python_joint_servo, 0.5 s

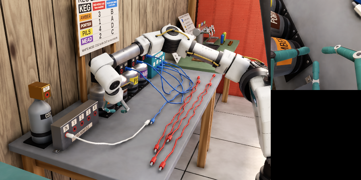R joints 128 10 -119 70 -90 106 133, 681 -154 74, 8 -66 -74, -9 74 -67, 30, tips 0 -22 199, 19 11 200, -18 11 200. Torso joints 157. Base. Camera 357 980 643, 19 -91 -37, -98 -21 0
arm.servo_j([2.236, 0.179, -2.072, 1.227, -1.577, 1.852, 2.327])
arm.gripper.move(0.030)
arm.move_thumb(0.000, -0.022, 0.199)
arm.move_index(0.019, 0.011, 0.200)
arm.move_middle(-0.018, 0.011, 0.200)
torso.move(0.157)
base.move(0.000, 0.000, 0.000)

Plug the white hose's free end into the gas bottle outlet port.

arm.servo_j([2.322, 0.121, -2.127, 1.435, -1.352, 1.850, 2.631])
arm.move_index(0.019, 0.011, 0.199)
arm.move_middle(-0.019, 0.011, 0.199)
torso.move(0.160)
